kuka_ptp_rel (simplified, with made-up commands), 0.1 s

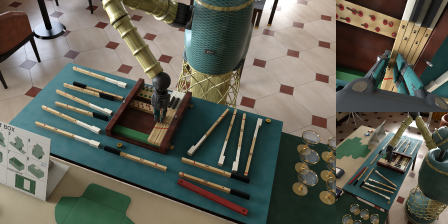R joints 132 32 34 122 -74 -48 72, 628 -158 877, 5 -1 -100, 8 100 -1, 19. Torso joints 587. Base. Camera 1642 158 2050, -66 -18 -73, -28 96 2

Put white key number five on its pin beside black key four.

PTP_REL {A1 0.08, A2 0.05, A3 0.06, A4 -0.03, A5 0.15, A6 -0.08, A7 -0.14}
GRIP(25.6)
